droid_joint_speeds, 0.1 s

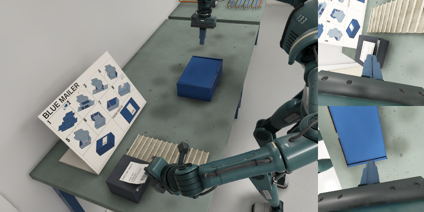R joints 90 32 -83 87 96 -87 -36, 511 -103 173, 0 21 -98, 100 1 0, 0. L joints 47 93 -67 67 150 -46 -152, 456 630 123, 72 -26 -64, -66 1 -75, 0. Torso joints 413. Base. Camera 195 972 773, 37 -65 -67, -91 -40 -11

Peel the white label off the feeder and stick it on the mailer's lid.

[0.00, 0.02, 0.00, 0.04, 0.00, 0.00, 0.02, 1.00, 0.12, 0.27, 0.41, 0.58, -0.75, -0.15, 0.97, 1.00, 0.000, 0.000, 0.000, 0.00]
